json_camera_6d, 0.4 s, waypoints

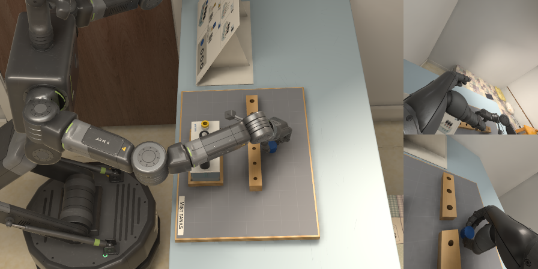R 209 30 2018, 7 63 77, 56 -66 49, 25, tips 15 26 124, 24 65 125, 6 66 125, -10 40 60, -21 39 54. L 61 -501 1979, 24 88 -42, -97 19 -14, 96, tips 15 12 123, 21 -106 124, 4 -106 125, -13 -107 122, -28 -104 102. Base. Camera 1637, -7 -63 -77
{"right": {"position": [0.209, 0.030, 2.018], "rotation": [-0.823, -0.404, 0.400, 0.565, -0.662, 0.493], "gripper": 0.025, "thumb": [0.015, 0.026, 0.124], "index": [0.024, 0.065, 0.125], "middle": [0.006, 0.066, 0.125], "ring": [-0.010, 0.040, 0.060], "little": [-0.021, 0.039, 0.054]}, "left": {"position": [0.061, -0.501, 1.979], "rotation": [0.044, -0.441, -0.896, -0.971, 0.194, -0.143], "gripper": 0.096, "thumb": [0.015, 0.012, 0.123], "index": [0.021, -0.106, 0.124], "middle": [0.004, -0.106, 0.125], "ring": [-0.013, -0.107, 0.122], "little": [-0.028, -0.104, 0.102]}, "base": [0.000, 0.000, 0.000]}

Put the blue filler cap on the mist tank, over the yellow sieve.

{"right": {"position": [0.198, 0.012, 2.000], "rotation": [-0.823, -0.404, 0.400, 0.565, -0.662, 0.493], "gripper": 0.011, "thumb": [0.016, 0.036, 0.122], "index": [0.023, 0.061, 0.124], "middle": [0.006, 0.061, 0.123], "ring": [-0.010, 0.041, 0.057], "little": [-0.021, 0.039, 0.053]}, "left": {"position": [0.061, -0.501, 1.979], "rotation": [0.045, -0.442, -0.896, -0.971, 0.193, -0.144], "gripper": 0.096, "thumb": [0.015, 0.012, 0.123], "index": [0.021, -0.106, 0.124], "middle": [0.004, -0.106, 0.125], "ring": [-0.013, -0.107, 0.122], "little": [-0.028, -0.104, 0.102]}, "base": [-0.001, 0.000, 0.000]}
